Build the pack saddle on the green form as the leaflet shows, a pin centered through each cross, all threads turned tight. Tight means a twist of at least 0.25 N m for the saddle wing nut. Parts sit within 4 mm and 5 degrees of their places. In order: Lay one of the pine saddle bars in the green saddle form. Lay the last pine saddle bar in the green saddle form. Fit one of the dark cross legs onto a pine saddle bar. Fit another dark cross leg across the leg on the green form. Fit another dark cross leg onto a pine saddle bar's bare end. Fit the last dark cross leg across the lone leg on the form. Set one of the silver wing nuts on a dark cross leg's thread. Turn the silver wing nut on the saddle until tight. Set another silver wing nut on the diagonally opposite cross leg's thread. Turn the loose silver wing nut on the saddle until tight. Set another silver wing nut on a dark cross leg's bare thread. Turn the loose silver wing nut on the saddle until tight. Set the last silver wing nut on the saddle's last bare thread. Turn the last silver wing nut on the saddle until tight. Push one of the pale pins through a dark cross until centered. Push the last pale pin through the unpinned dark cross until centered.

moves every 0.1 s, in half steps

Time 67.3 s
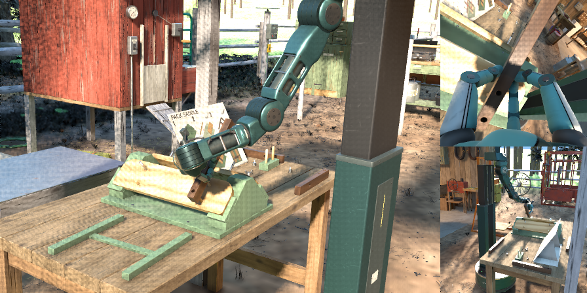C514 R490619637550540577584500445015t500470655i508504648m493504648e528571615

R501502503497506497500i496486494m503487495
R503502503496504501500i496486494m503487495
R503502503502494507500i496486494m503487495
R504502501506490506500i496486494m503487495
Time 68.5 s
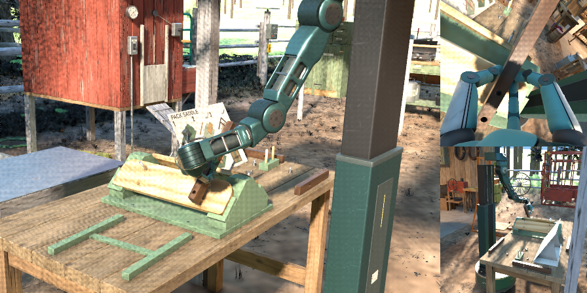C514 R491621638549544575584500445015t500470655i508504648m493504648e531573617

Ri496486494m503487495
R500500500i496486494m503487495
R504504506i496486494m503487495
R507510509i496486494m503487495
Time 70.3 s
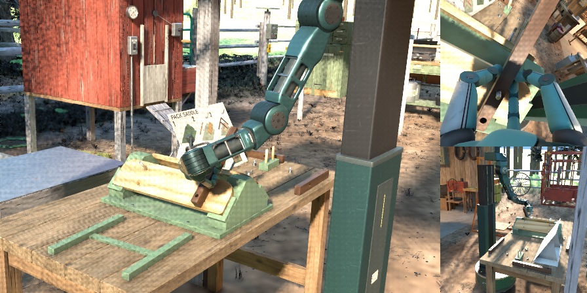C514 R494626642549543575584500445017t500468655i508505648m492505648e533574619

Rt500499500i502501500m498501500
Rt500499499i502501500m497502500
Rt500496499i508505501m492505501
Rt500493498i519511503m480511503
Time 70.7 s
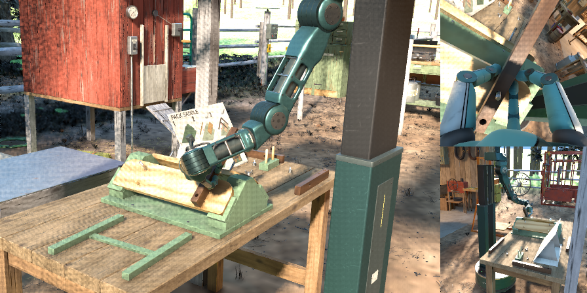C514 R494626642549543575584500445027t500465654i513507648m487508649e533574620

Ri522513504m480512504
Rt500498499i515509503m485508503
Rt500503500i507504502
Rt500504500
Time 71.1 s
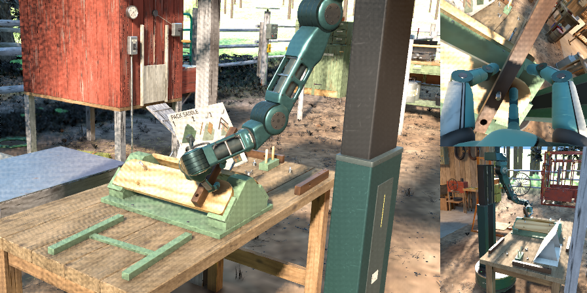C514 R494626642549543575584500445055t500462653i531518652m470517652e533574620

hold
hold
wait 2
R492486487
R483470475498500499500
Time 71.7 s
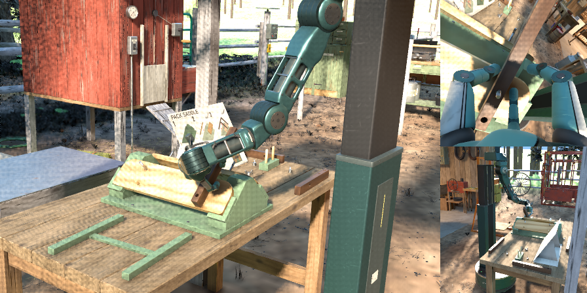C514 R493624641549543575584500445055t500464653i531518652m470518652e532574619

R479458465495500502500
R483460464492500506500
R499470466478502515500
R517480470464502523500
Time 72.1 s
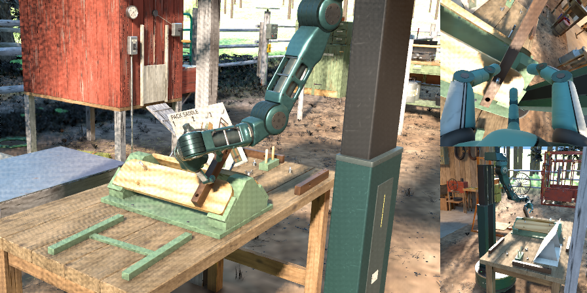C514 R491617633546555569583500445055t500464653i531518652m470518652e533574618

R534490476453504532500
R542498477447504536500
R547506476441506540500
R545512476439506540500
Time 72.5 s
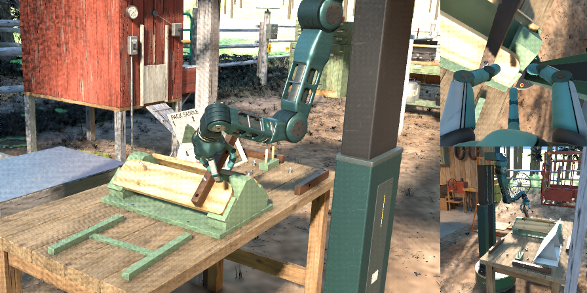C514 R499618627529587540582500442055t500464653i531518652m469518652e549581627

R543520475439506540500
R542524477442506539500
R537524479447506534500
R529518483458504528500
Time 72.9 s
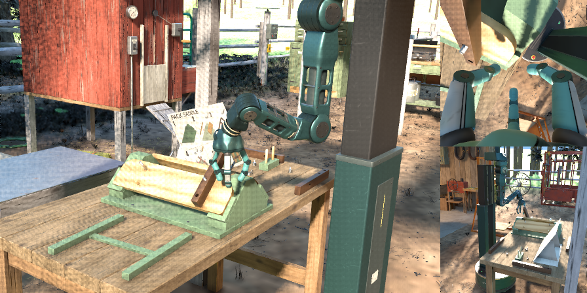C514 R506623622507600506580498440055t500464653i531518652m469518652e570585641

R519512490474504518500
R506506494488502509500
hold
hold
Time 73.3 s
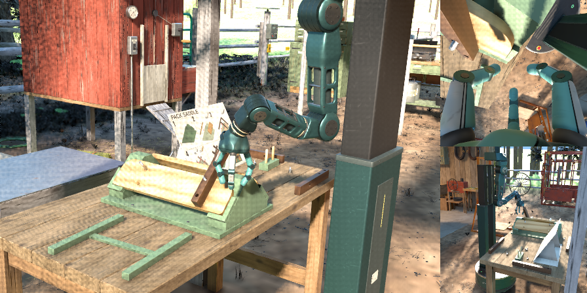C514 R508625620499600494579497439055t500464653i531518653m469518652e577584645

R500500500501500498500
B500500502
B499500507
B498500514
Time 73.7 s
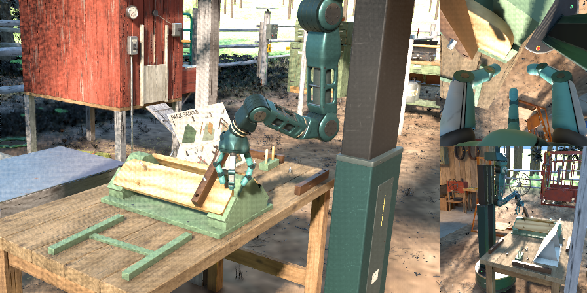C514 R508625620500600494580497440055t500464653i531518653m469518652e577584645

B498500522
B497500529
B496500536
B495500543
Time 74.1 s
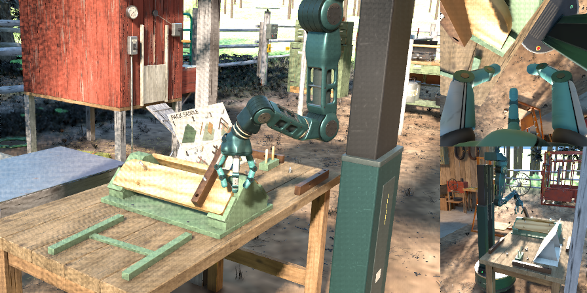C514 R510625612500600494585497447055t500464653i531518653m469518652e577584644

B495500549
B494500555
B493500561
R501500498 B493500566
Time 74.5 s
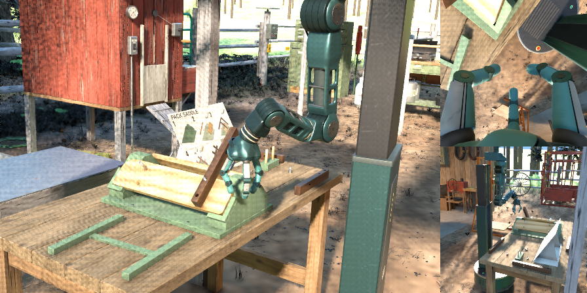C514 R516625599501600494592497461055t500464653i531518653m469518652e576584641

B493499571
B492499575
B491499579
B491499582
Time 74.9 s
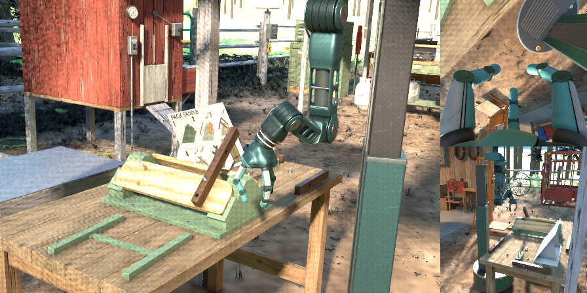C514 R526625583502600495598497482055t500464653i531518652m469518652e576584638

B491499585
B490499587
B490499588
B490499589
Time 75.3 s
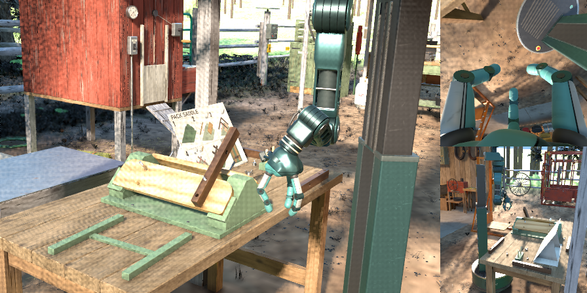C514 R542625568504600495600497507055t500464653i531518653m469518652e577584633

B491499590
R500500500 B490499591
B491499589
B490499588
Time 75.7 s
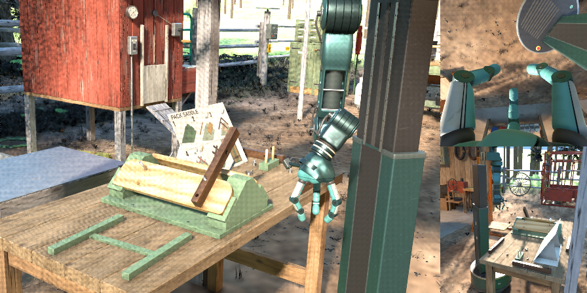C514 R562625558505600497595497532055t500464653i531518653m469518652e579584629

B491499586
B491499583
B492499579
B492499576
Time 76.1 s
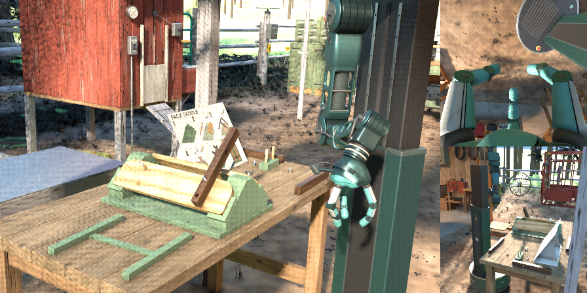C514 R581625552505600498585497553055t500464653i531518653m469518652e582584626

B492499572
B492499567
B493499561
B494499556
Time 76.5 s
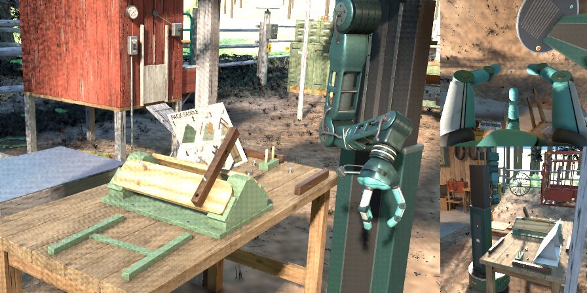C514 R598625552506600499573497568055t500464653i531518652m469518652e585584624

B495499550
B496499544
R498500499 B496499537
B497499530
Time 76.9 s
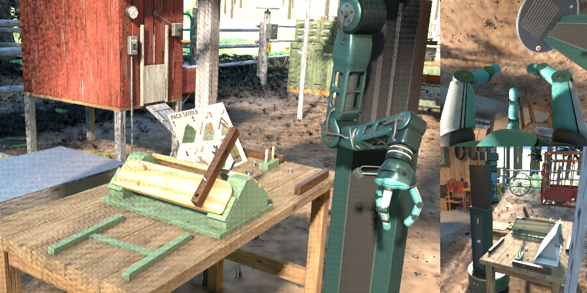C514 R608625553506600499565497576055t500464653i531518653m469518652e587584623

B497499523
B499499516
R497500501 B499499509
B499499503
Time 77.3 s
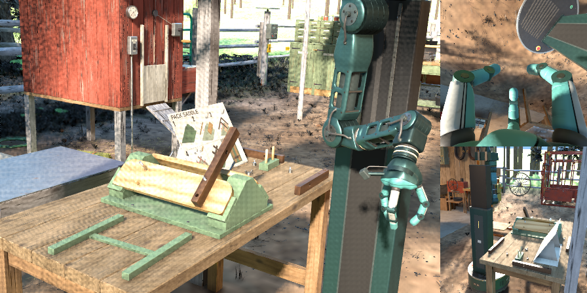C514 R612625554506600500561497579055t500464653i531518653m469518652e587584623

R498500499 B494499499
B487500496
B479500493
B472500490
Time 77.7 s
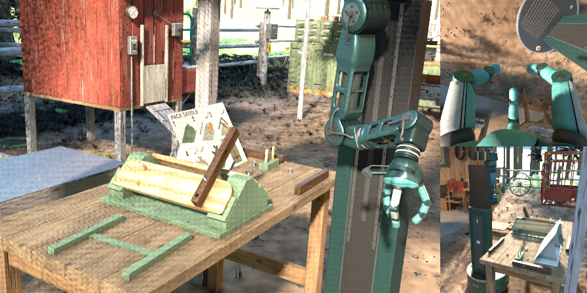C514 R615625558506600500561496579055t500464653i531518653m469518652e590584627

B465500487
B458500484
B452501483
B447501482
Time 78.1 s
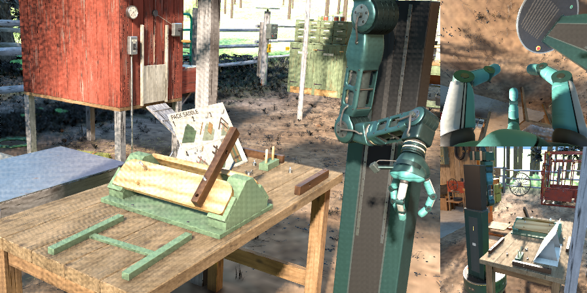C514 R623625569506600500563497577055t500464653i531518653m469518652e601584640

B443501481
B438502481
B432502480
B429502481
